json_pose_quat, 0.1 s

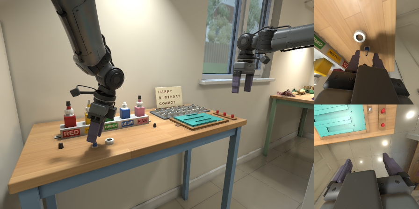R 219 -249 180, 0 0 -100, 0 -100 0, 94. L 366 379 43, 16 25 -96, -84 54 0, 41. Base. Camera -165 485 269, 81 -55 -22, -56 -83 2
{"right": {"position": [0.219, -0.249, 0.180], "rotation": [0.000, -1.000, 0.000, 0.000], "gripper": 0.094}, "left": {"position": [0.366, 0.379, 0.043], "rotation": [0.131, -0.476, 0.866, 0.072], "gripper": 0.041}, "base": [0.000, 0.000, 0.000]}

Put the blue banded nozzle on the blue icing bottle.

{"right": {"position": [0.219, -0.250, 0.180]}, "left": {"position": [0.366, 0.379, 0.023], "rotation": [0.132, -0.475, 0.867, 0.072], "gripper": 0.034}}
